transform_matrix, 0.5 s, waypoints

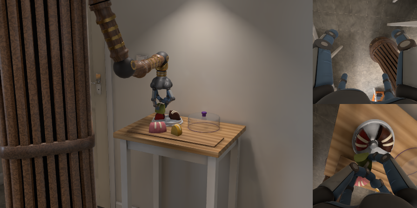R 369 -689 114, 0 1 -100, -92 -40 0, 0, tips 0 27 140, 28 0 182, 0 34 125, -29 -1 183. L 587 -20 269, 0 0 -100, 0 -100 0, 195, tips 0 110 179, 110 0 179, 0 -110 179, -110 0 179. Camera -1621 79 670, 91 -34 -25, -35 -94 0
right matrix: 0.401 -0.916 0.002 0.369 -0.916 -0.401 0.006 -0.689 -0.004 -0.004 -1.000 0.114; gripper: 0.000; thumb: 0.000 0.027 0.140; index: 0.028 0.000 0.182; middle: 0.000 0.034 0.125; ring: -0.029 -0.001 0.183
left matrix: 1.000 0.000 -0.002 0.587 0.000 -1.000 0.003 -0.020 -0.002 -0.003 -1.000 0.269; gripper: 0.195; thumb: 0.000 0.110 0.179; index: 0.110 0.000 0.179; middle: 0.000 -0.110 0.179; ring: -0.110 0.000 0.179

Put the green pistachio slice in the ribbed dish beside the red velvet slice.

right matrix: 0.408 -0.913 0.004 0.371 -0.913 -0.407 0.017 -0.689 -0.014 -0.010 -1.000 0.100; thumb: 0.000 0.035 0.123; index: 0.019 0.000 0.179; middle: 0.000 0.034 0.132; ring: -0.020 -0.001 0.179
left matrix: 1.000 0.001 -0.002 0.587 0.001 -1.000 0.002 -0.020 -0.002 -0.002 -1.000 0.269
